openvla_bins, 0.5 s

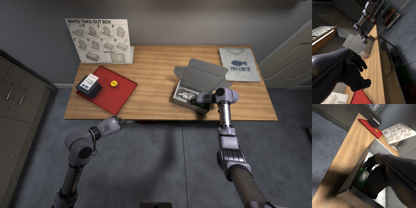R 294 10 840, 0 36 93, -94 -31 12, 65, tips 15 7 124, 24 86 125, 5 87 126, -11 40 65, -27 38 59. L -198 114 670, 14 -8 99, -91 39 16, 31, tips 15 -24 124, 22 -69 125, 5 -70 125, -11 -40 66, -27 -38 59. Base. Head 0 69. Camera 808, 0 -36 -93

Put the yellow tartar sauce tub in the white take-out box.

127 110 81 128 128 128 173 128 128 128 128 128 128 128 128 128 128 128 128 128 128 128 128 128 128 128 128 128 82 128 128 128 128 128 128 128 128 128 128 128 128 128 128 128 128 128 128 128 128
